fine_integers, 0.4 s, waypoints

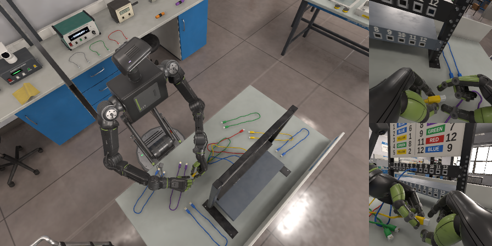R 547 -93 90, 15 73 -67, 83 27 48, 15, tips 15 26 124, 15 68 126, 6 44 74, -10 40 66, -22 39 60. L 544 -63 84, -3 -77 -63, -95 -17 25, 1, tips 15 -34 124, 16 -55 125, 7 -45 62, -10 -42 56, -22 -42 51. Base. Camera 808 -284 1322, -40 30 -87, 67 74 -6
54707,-9261,9040,-13482,-22857,-11126,1524,1515,2573,12425,1510,6837,12556,602,4356,7395,-996,3993,6593,-2159,3884,5953,54441,-6349,8401,18764,-13917,6304,115,1493,-3397,12387,1622,-5537,12466,662,-4486,6245,-982,-4209,5630,-2184,-4188,5106,0,0,0

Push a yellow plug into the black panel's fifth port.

54921,-9400,8852,-14763,-21373,-7737,1497,1532,2581,12426,1521,6816,12551,574,4289,7371,-1002,3993,6573,-2137,3881,5958,54435,-6463,8519,19924,-15057,7141,0,1698,-4972,11862,1900,-4148,11939,659,-4483,6228,-992,-4228,5616,-2150,-4188,5091,3,5,0
